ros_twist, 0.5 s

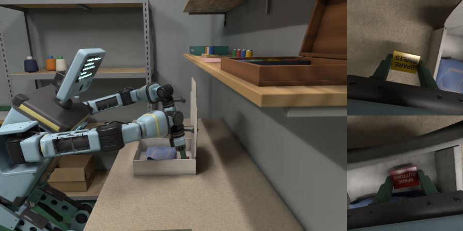R 712 -57 41, 24 0 -97, -1 -100 0, 54. L 672 214 113, 24 -3 -97, -11 -99 0, 54. Base. Camera 650 -1147 561, 1 96 -27, 100 -2 -1

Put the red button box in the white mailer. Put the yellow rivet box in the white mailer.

right_twist: {linear: {x: 0.001, y: 0.000, z: -0.038}, angular: {x: 0.00, y: 0.00, z: 0.00}}
right_gripper: {position: 0.049}
left_twist: {linear: {x: 0.000, y: 0.000, z: 0.000}, angular: {x: 0.00, y: 0.00, z: 0.00}}
left_gripper: {position: 0.049}
cmd_vel: {linear: {x: 0.000, y: 0.000}, angular: {z: 0.000}}
